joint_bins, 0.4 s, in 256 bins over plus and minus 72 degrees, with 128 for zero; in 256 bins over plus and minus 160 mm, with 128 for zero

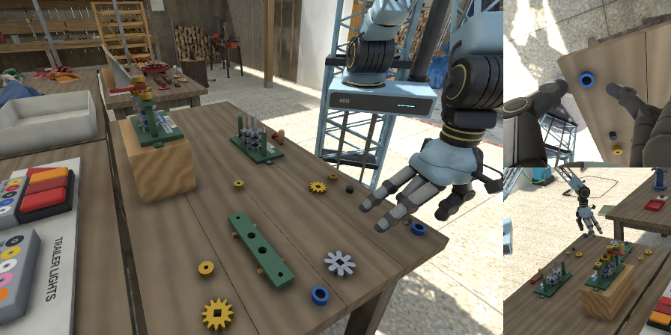R joints -19 34 -5 111 5 36 72, 655 157 54, 0 0 -100, 49 -87 0, 57, tips 0 -41 176, 30 125 157, 0 39 178, -30 124 157. Torso joints 450. Base. Camera 1179 -36 436, -79 -31 -52, -36 93 -2

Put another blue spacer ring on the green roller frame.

128 131 128 129 129 124 128 72 128 133 128 128 128 128 128 123 128 128 128 128 128 128 128 128
